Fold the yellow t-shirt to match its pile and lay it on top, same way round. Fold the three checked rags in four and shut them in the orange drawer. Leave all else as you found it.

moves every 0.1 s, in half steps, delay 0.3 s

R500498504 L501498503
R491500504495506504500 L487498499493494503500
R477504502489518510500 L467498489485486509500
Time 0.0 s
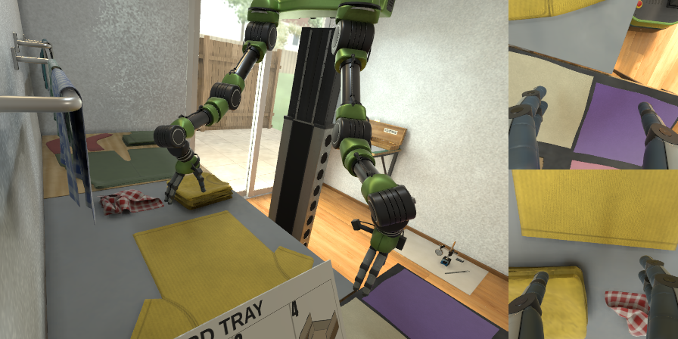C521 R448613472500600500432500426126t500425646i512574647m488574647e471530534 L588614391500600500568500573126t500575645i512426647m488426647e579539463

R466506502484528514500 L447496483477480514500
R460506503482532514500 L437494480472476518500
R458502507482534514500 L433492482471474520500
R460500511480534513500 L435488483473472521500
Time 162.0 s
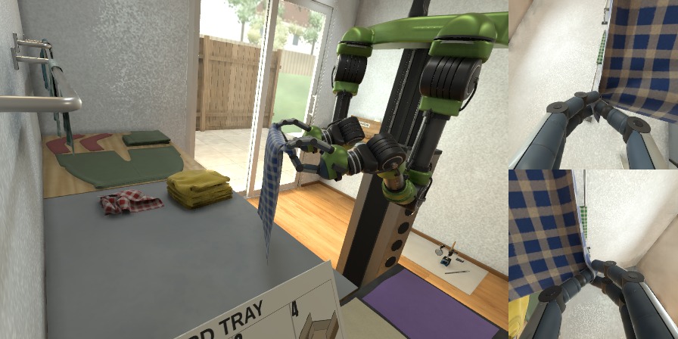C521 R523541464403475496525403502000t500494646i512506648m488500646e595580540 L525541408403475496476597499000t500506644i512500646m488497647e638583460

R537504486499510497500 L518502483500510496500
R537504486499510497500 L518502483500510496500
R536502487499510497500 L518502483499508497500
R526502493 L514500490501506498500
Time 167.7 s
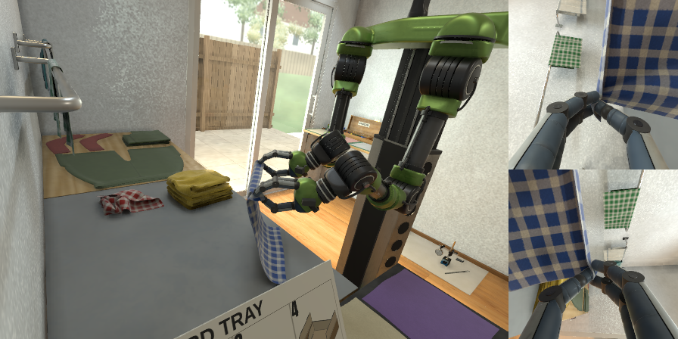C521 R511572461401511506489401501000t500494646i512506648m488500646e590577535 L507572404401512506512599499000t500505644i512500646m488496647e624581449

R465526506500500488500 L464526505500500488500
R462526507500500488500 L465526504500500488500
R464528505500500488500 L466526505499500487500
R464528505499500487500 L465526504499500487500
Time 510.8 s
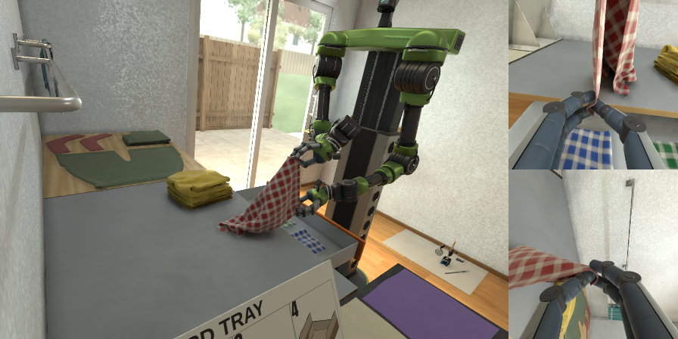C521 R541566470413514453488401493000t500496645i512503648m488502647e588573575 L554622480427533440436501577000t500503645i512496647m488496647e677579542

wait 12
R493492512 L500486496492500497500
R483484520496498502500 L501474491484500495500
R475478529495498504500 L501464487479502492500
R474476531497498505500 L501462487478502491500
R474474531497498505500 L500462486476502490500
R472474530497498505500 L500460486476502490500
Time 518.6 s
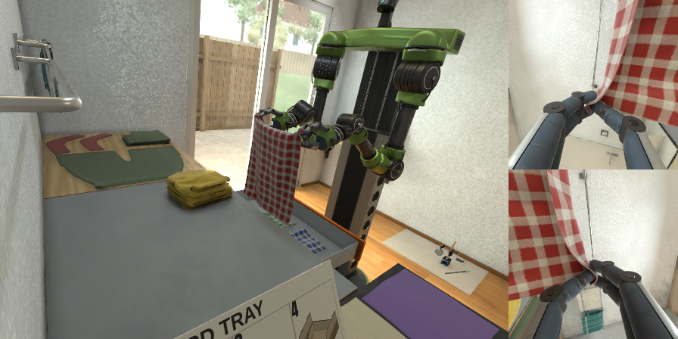C521 R507542507421479442517402512000t500496645i512503648m488502647e584582608 L541542461421479442483598488000t500502645i512497647m488495647e654583528

hold
hold
hold
hold
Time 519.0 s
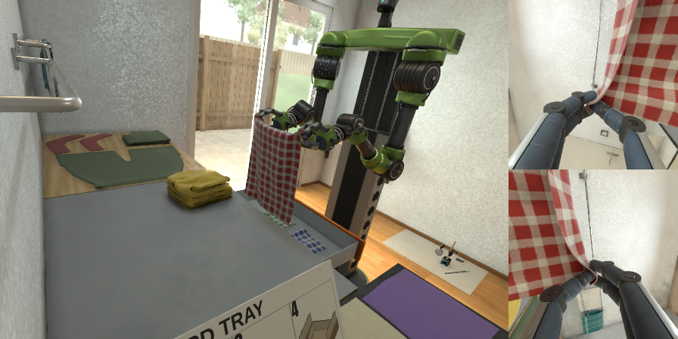C521 R507542507421479442517402512000t500496645i512503648m488502647e584582608 L541542461421479442483598488000t500502645i512497647m488495647e654583528

hold
hold
hold
hold
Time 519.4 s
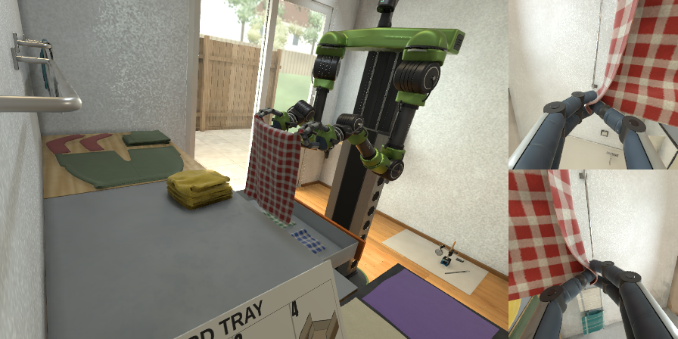C521 R507542507421479442517402512000t500496645i512503648m488502647e584582608 L541542461421479442483598488000t500502645i512497647m488495647e654583528

hold
R509504508501500498500 L509504508499500497500
R516510512502500497500 L516508512500500496500
R522514518 L521512516503500495500
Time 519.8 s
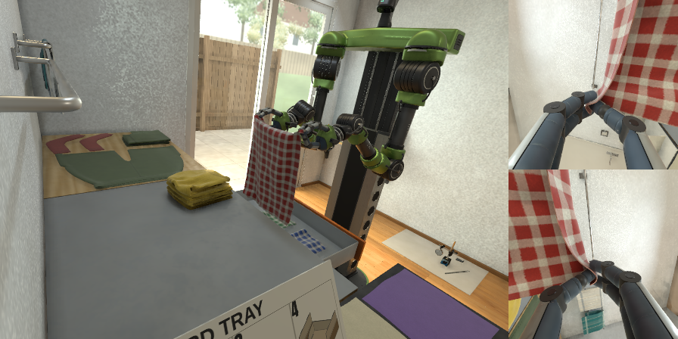C521 R507542507421479442517402512000t500496645i512503648m488502647e584582608 L541542461421479442483598488000t500502645i512497647m488495647e654583528

R523512519502500497500 L522512518
R523514519503500495500 L523514519503500495500
R522516518503500495500 L523514519
R523514517503500495500 L523514517503500495500
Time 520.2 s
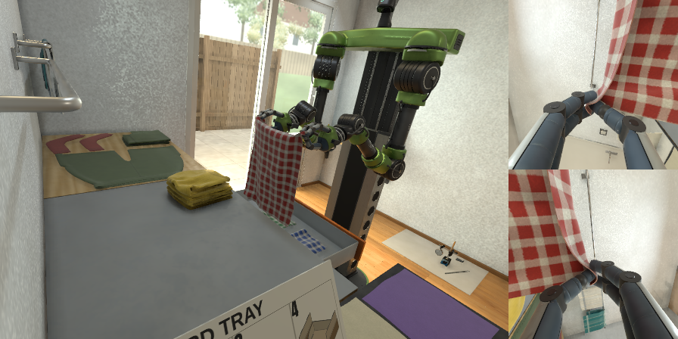C521 R510544509421481442515402511000t500496645i512503648m488502647e586582611 L544544463421482442485598489000t500502645i512497647m488495647e656583529

R523516517505500496500 L523514517503500495500
R521518516505500496500 L519518514503500495500
R518524513505500496500 L518522513504500493500
R516526512503500495500 L516526512504500493500
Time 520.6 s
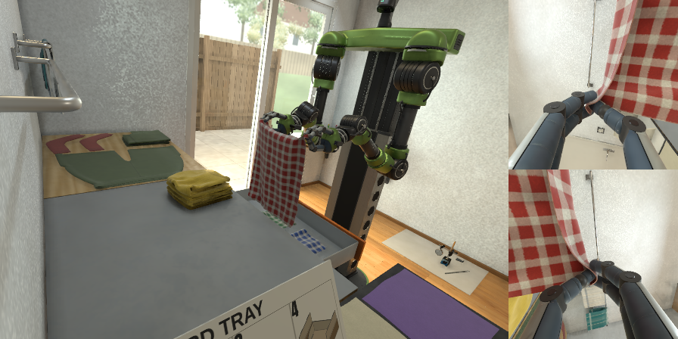C521 R513547512420485441512401509000t500496645i512503648m488502647e587583615 L548547465420485441488599491000t500502645i512497647m488495647e661582531

R514528511504500493500 L516526512504500493500
R514526511504500493500 L516528512504500493500
R514526511504500493500 L514528511504500493500
R507528507504500493500 L507528507503500495500
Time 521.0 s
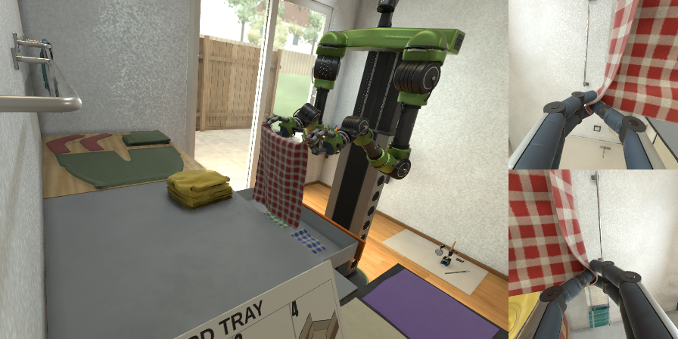C521 R516551514420489441509401506000t500496645i512503648m488502647e588583618 L550551467420490441492599494000t500502645i512497647m488495647e664582533

R501528503503500495500 L501528503503500495500
R495528497503500495500 L495528497503500495500
R492526495503500495500 L492526495503500495500
R486520491 L488520490503500495500
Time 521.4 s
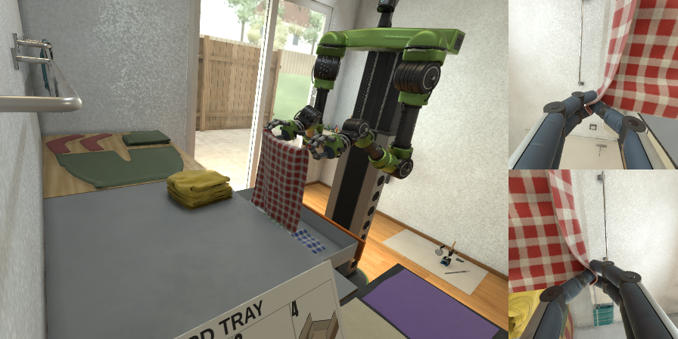C521 R517556515420494441505400504000t500496645i512503648m488502647e589582620 L552556468420494441495600496000t500502645i512497647m488495647e667581534

R480510487502500497500 L481512486
R477506483 L476506482
R474504481 L474502481501500498500
R474502481503498499500 L474502481
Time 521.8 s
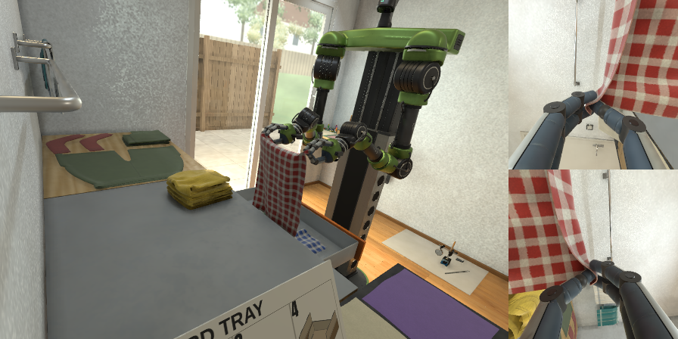C521 R515560514419496441503400503000t500496645i512503648m488502647e589583619 L549560467419497441498600498000t500502645i512497647m488495647e665582533

R474502481 L474500481501500498500
R474500481501500498500 L474500481501500498500
R472500480501500498500 L472500480
R472500480 L472500480501500498500
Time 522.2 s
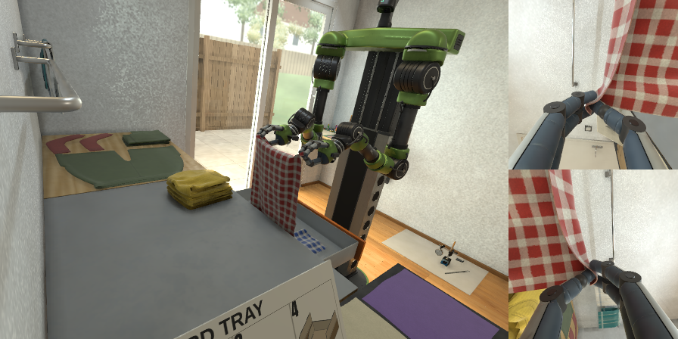C521 R510561510420498440502400501000t500496645i512503648m488502647e587583614 L545561463420498441499600498000t500502645i512497647m488495647e659582531

R472500477501500498500 L471500479
R471500479 L472500480501500498500
R471498479501500498500 L471500479
R472500480 L473500479501500498500
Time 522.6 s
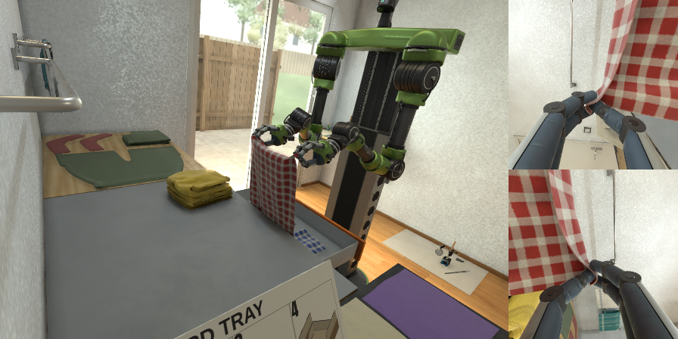C521 R505561506420499440501400501000t500496645i512503648m488502647e584582609 L540561459419499441499600499000t500502645i512497647m488495647e654583528

R472498480501500498500 L472498477
R472500480 L472498480
R471498479501500498500 L472498480501500498500
R472500477 L472500480
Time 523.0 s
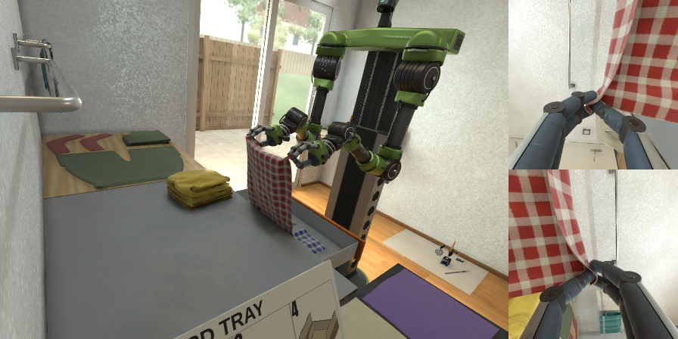C521 R500561503420500440500400500000t500496645i512503648m488502647e582582604 L535561456420500441500600499000t500502645i512497647m488495647e648582525

R471500479 L471500479
R472500480501500498500 L471500479
R472500480 L471498479501500498500
R472498480 L472498480
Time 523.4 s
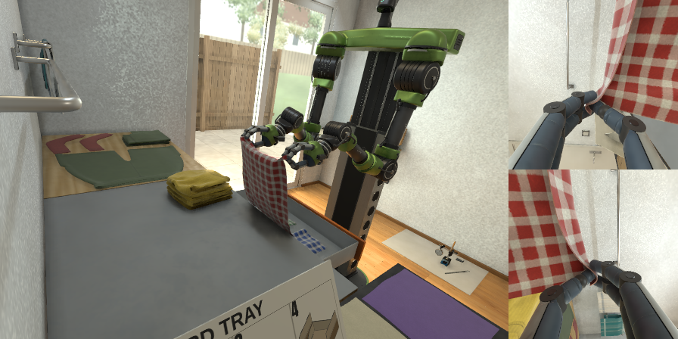C521 R495561499420501440499400500000t500496645i512503648m488502647e578581600 L530561452420501441501600500000t500502645i512497647m488495647e642582522

R472500480501500498500 L472500480
R476508482502500497500 L476508482502500497500
R481516486506500494500 L481516486504500493500
R481522488507500493500 L484522488505500492500
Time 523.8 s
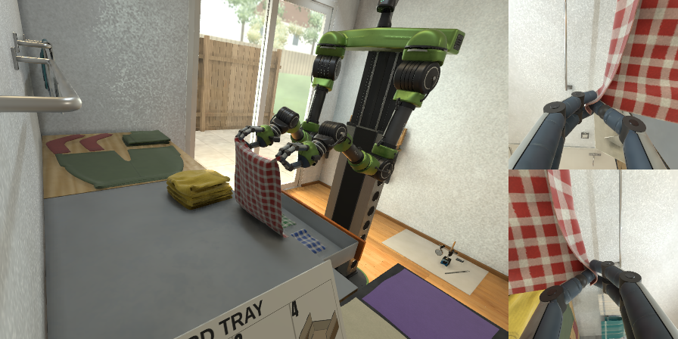C521 R490562495420502440499400499000t500496645i512503648m488502647e575579595 L524561448420502441502600501000t500502645i512497647m488495647e637581519

R483524489505500492500 L484526488505500492500
R483526489505500492500 L484526488507500493500
R484526488505500492500 L483526489507500493500
R484528488507500493500 L483526489505500492500
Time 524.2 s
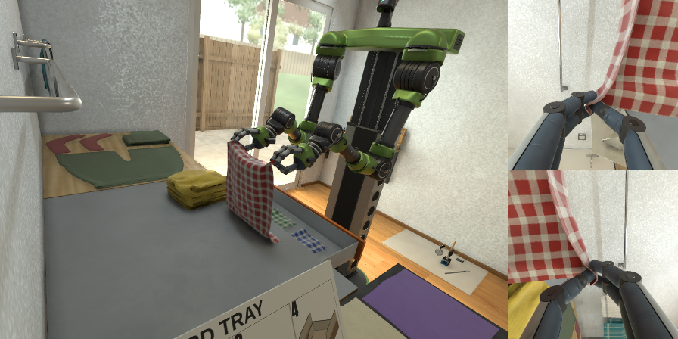C521 R486565492420506441495400496000t500496645i512503648m488502647e573578592 L521565445420506441505600503000t500502645i512497647m488495647e634580517

R484526488505500492500 L483526489505500492500
R483526489505500492500 L483526489505500492500
R483526489505500492500 L483526489507500493500
R483526489507500493500 L484526488505500492500
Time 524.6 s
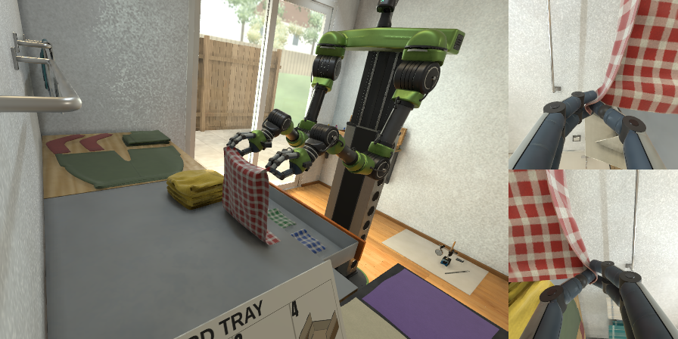C521 R483570490420512441490401493000t500496645i512503648m488502647e570577589 L518570443420512441510599507000t500502645i512497647m488495647e630579515

R486524489507500493500 L486524489505500492500
R491516492 L490516494
R497508498
hold
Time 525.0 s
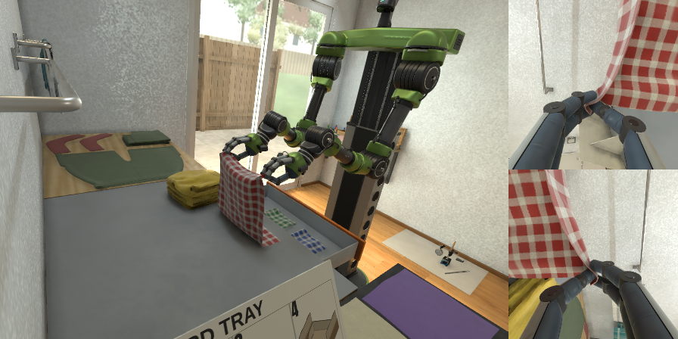C521 R480575488421518442486402490000t500496645i512503648m488502647e568575587 L515575441421518441514598510000t500502645i512497647m488495647e627577512

hold
hold
L502498501
hold
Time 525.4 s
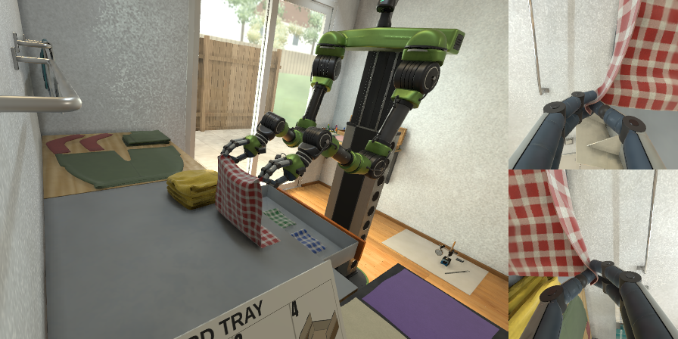C521 R480576487421519442484402489000t500496645i512503648m488502647e567575586 L514576440421519442516598511000t500502645i512497647m488495647e626577512

hold
hold
hold
hold
R502498501
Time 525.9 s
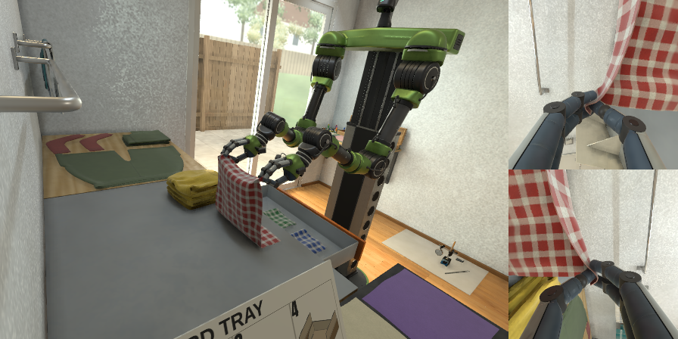C521 R480576487421519442484402489000t500496645i512503648m488502647e567575586 L514576440421519442516598511000t500502645i512497647m488495647e626577512

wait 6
R493506496502500497500 L495508497501500498500
R486514491503500495500 L488516490503500495500
R481522486504500493500 L481522486506500494500
R479526484505500492500 L479524484507500493500
R477524483505500492500 L479524484507500493500
R478524486507500493500 L479524484505500492500
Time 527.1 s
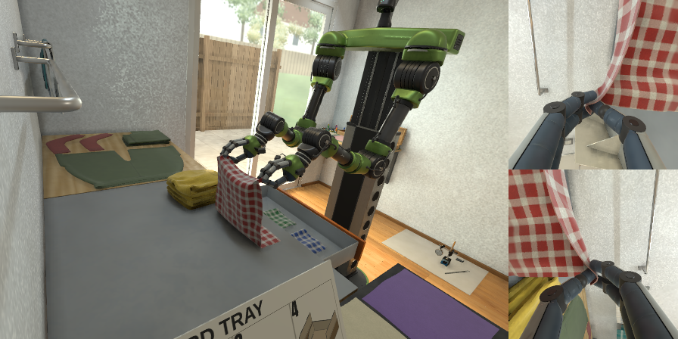C521 R478578486421521442483402488000t500496645i512503648m488502647e566574584 L513578439421521442517598512000t500502645i512497647m488495647e624576511

R479522484507500493500 L479524484505500492500
R481524486507500493500 L479524484505500492500
R479524484505500492500 L479524484507500493500
R479524484505500492500 L479524484507500493500
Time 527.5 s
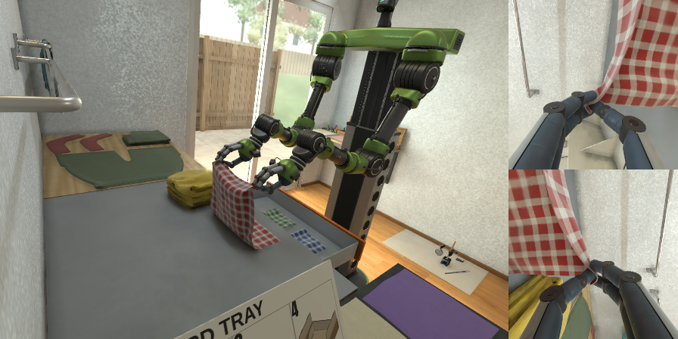C521 R474582483423527443479404484000t500496645i512503648m488502647e562571580 L509582436422526443521596516000t500502645i512497647m488495647e620574508

R479522484505500492500 L479522484507500493500
R479522484505500492500 L481524486505500492500
R479522484505500492500 L481522486505500492500
R479524484507500493500 L481524486505500492500
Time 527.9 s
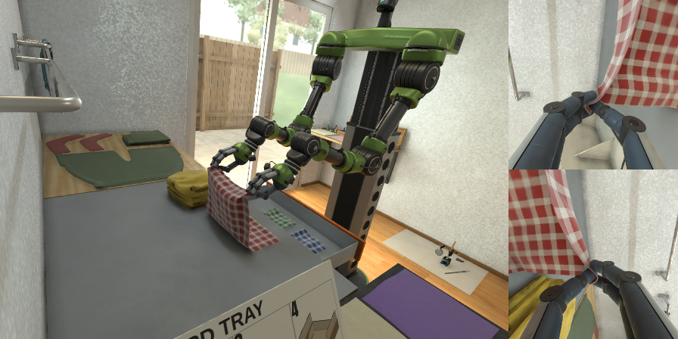C521 R471587480424532444474405481000t500496645i512503648m488502647e558568576 L505587434424532444526595519000t500502645i512497647m488495647e615571505

R479524484506500494500 L479522484506500494500
R479524484506500494500 L479524484506500494500
R479522484505500492500 L479524484505500492500
R481522486505500492500 L479524484505500492500
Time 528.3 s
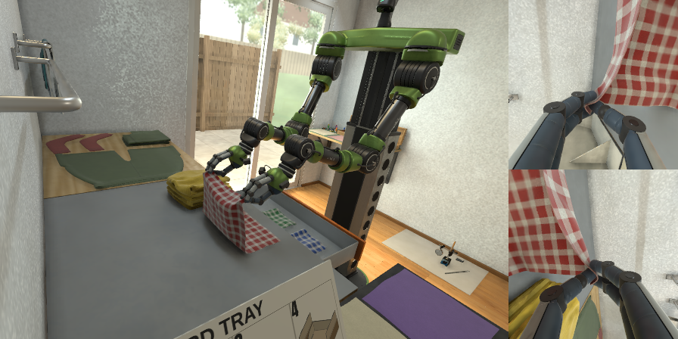C521 R467591477425537445470407478000t500496645i512503648m488502647e555565572 L501591431425537445530593522000t500502644i512497647m488495647e610568502

R481524486505500492500 L479522484505500492500
R481524486505500492500 L481524486507500493500
R481524486505500492500 L482524487507502493500
R481524488508500491500 L482524487508502491500
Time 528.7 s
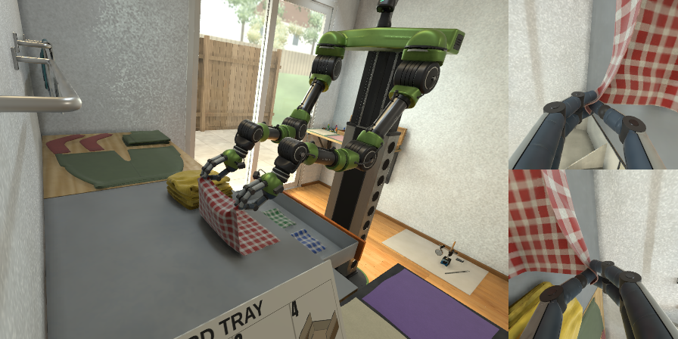C521 R463595474427542446466409475000t500496645i512503648m488502647e550560568 L498596428427542446534591525000t500502644i512497647m488495647e605564498

R481524488508500491500 L482524487506500490500
R485524490508500491500 L485524490506500490500
R497524501506500490500 L498524499505500492500
R511522509505500492500 L511522509505500492500
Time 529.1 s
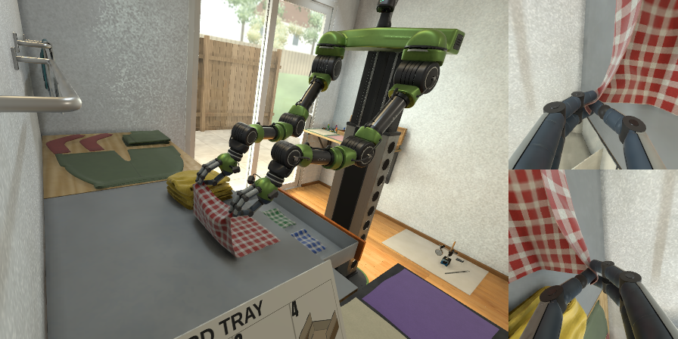C521 R460600472429548448462412472000t500496645i512503648m488502647e546554563 L494600425429548448538588529000t500502644i512497647m488495647e600558494

R522522518505500492500 L523524517505500492500
R527524521504500493500 L525522520507500493500
R527522521504500493500 L527522521506500494500
R528520520503500495500 L527520521503500495500
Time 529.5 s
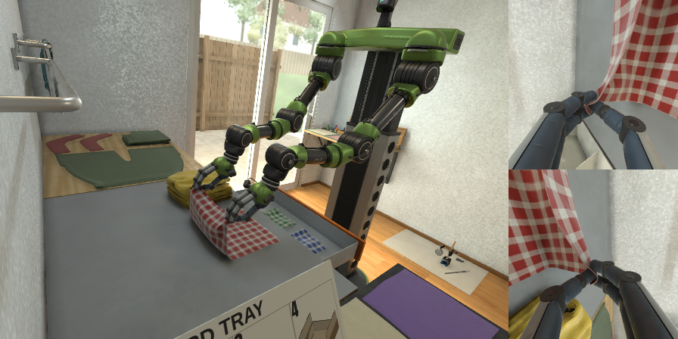C521 R459605471432553450457415469000t500496645i512503648m488502647e544551562 L494605425432553450543585531000t500502644i512496647m488495647e598556493

R528520523503500495500 L528520523502500497500
R528518523503500495500 L530520524503500495500
R530520524 L530518524
R530520524504500498500 L528518523502500497500
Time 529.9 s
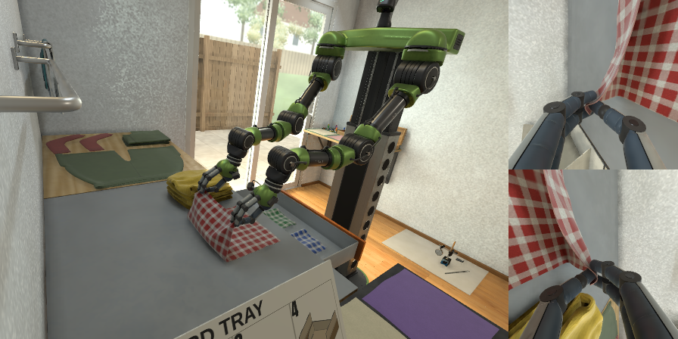C521 R463609475434557451454418467000t500496645i512503648m488502647e547555564 L498609428434557451546582534000t500502644i512496647m488495647e601560495

R530520524504500498500 L528520523502500497500
R528520523503500495500 L529520521503500495500
R529520521503500495500 L529520521
R529518521 L529520521503500495500
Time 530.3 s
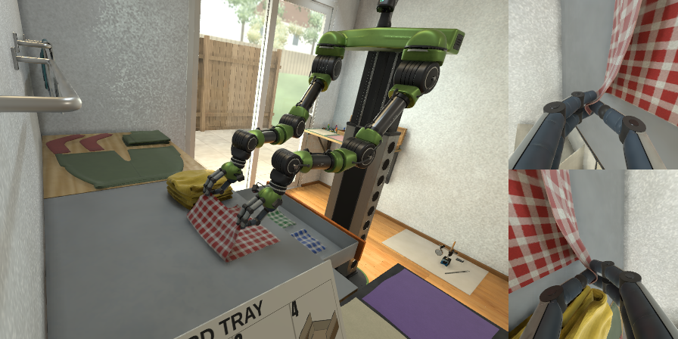C521 R468612478435559452452419465000t500496645i512503648m488502647e550559567 L503613432435559452547581535000t500502644i512496647m488495647e605563498

R531520522502500497500 L530520524
R528518523502500497500 L528518523503500495500
R527518521503500495500 L528518523
R525516520 L526516519503500495500
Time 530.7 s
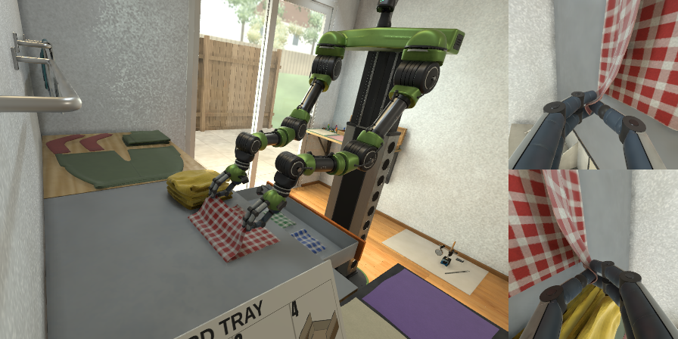C521 R473616482436561453450421464000t500496645i512503648m488502647e553563571 L507616435436561453549579537000t500502644i512496647m488495647e609566500

R525516520505500496500 L526516519
R526514519 L524512518504500498500
R524514518503500495500 L525514520504500498500
R525516520503500495500 L525514520503500495500
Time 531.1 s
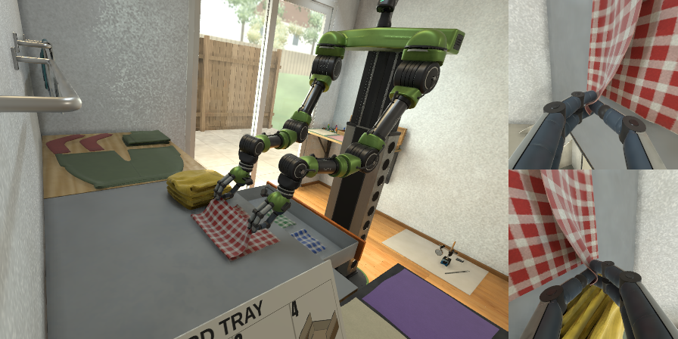C521 R477619485438564454449423463000t500496645i512503648m488502647e556566573 L512620438438564454551577538000t500502644i512496647m488495647e612569502

R523514519 L525514520503500495500
R525514520502500497500 L524516518
R525514520502500497500 L524514518502500497500
R524514518503500495500 L524514518502500497500
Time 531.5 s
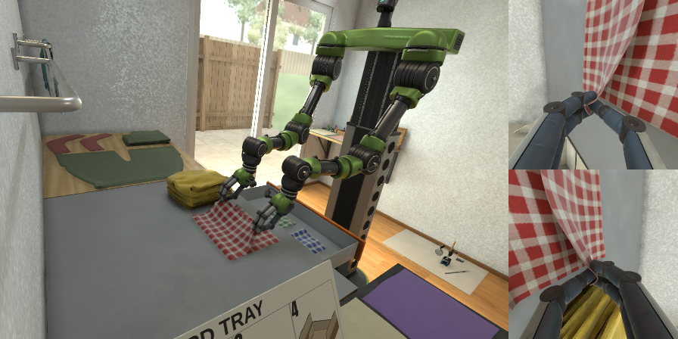C521 R481622488440566455447425461000t500496645i512503648m488502647e558568576 L516622441439566456553575539000t500502644i512496647m488495647e615571504

R518510513 L518510513
hold
hold
hold
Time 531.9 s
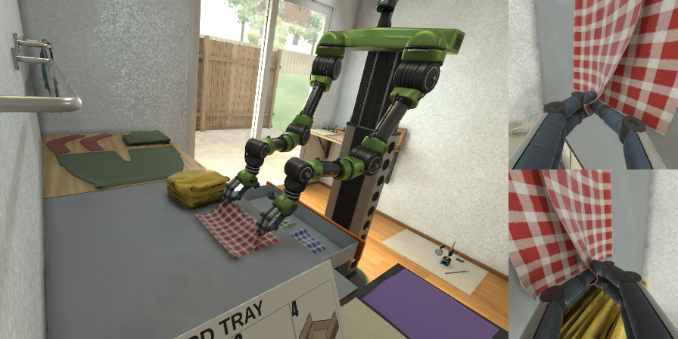C521 R485625491441568456445427460000t500496645i512503648m488502647e560570578 L520625444441568456554574540000t500502644i512496647m488495647e618573506

hold
hold
hold
hold
hold
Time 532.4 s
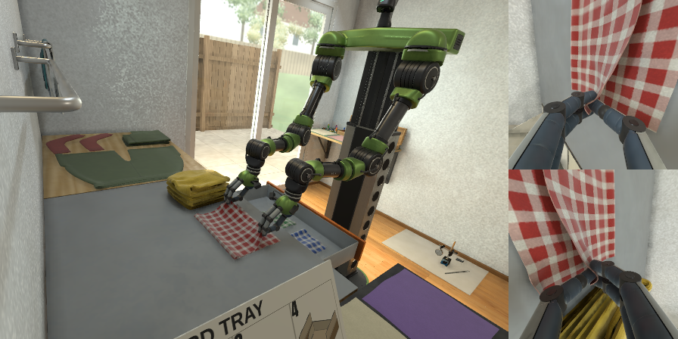C521 R486625491441568456445427460000t500496645i512503648m488502647e560570578 L520626444441568457555573541000t500502644i512496647m488495647e618573506

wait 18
R507502507 L509502508501500498500
R514506511 L518506513
R521510516503500499500 L524508518502500497500
R525512516 L526510519
R525512516504500498500 L526510519502500497500
R524512515 L526512519
R523512517502500497500 L524510518502500497500
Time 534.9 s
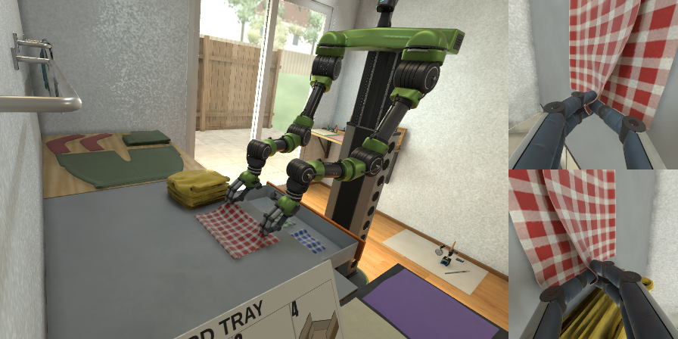C521 R488626493441569457445427459000t500496645i512503648m488502647e562571580 L523627446442569457555572541000t500502644i512496647m488495647e620574508

R521512516 L523508517
R516508512 L518506513
hold
hold
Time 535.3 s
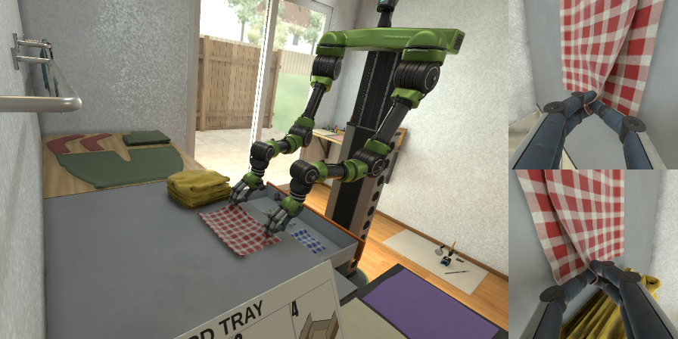C521 R492629495442570458444429458000t500496645i512503648m488502647e564573582 L527629449443570458557571542000t500502644i512496647m488495647e624576510

hold
hold
hold
Rt500527482i500476485m500478487 Lt500475483i500523487m500523487
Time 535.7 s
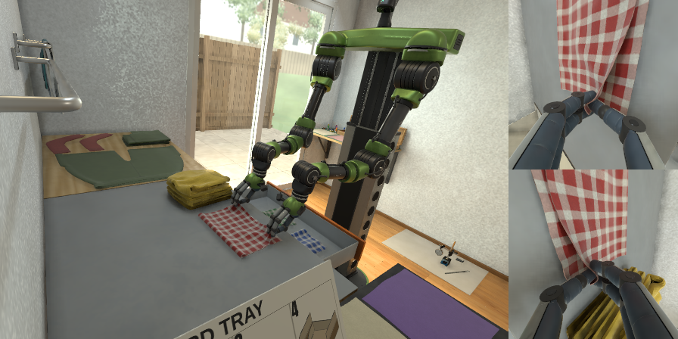C521 R493630496443570458443429458000t500496645i512503648m488502647e565573583 L529630450443571458557571542000t500502644i512496647m488495647e625576511

Rt500511492i500492493m500493494 Lt500491493i500508494m500508494
Rt500490499i500510498m500511499 Lt500512500i500490499m500491499
Rt500483501i500515499m500517500 Lt500519502i500484500m500485500
Rt500480502i500517500m500519501 Lt500522502i500482500m500483500
Lt500515502i500487501m500488501
Rt500495500i500505500m500505500 Lt500505500i500495500m500495500
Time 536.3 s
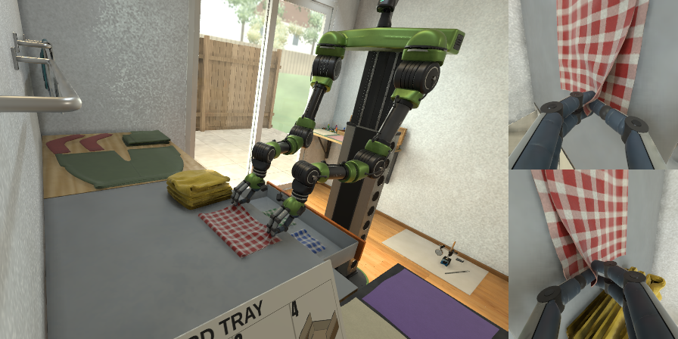C521 R493630496443570458443429458002t500490644i512510646m488509646e565573583 L529630450443571458557571542002t500509644i512490646m488490646e625576511

Lm500499500
Rt500502500i500499500 Lt500498500i500501500m500501500
Rm500499500
hold
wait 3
